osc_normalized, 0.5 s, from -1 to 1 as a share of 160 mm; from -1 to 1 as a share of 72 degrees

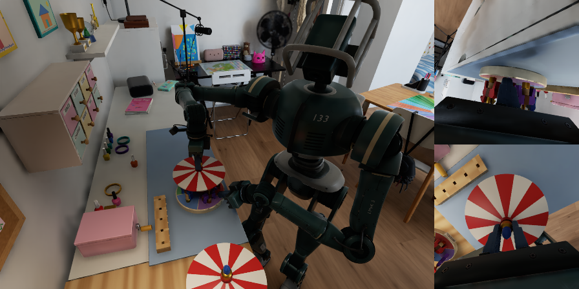R 365 -241 173, 0 0 -100, -73 -68 0, 25. L 330 -156 45, 12 -82 -56, 99 14 1, 0. Base. Camera 795 296 744, -57 -58 -58, -71 70 -1

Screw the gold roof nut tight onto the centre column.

[0.000, 0.001, 0.004, 0.001, -0.001, -0.829, 1.00, 0.000, 0.000, 0.000, 0.000, 0.000, 0.000, 1.00, 0.000, 0.000, 0.000]
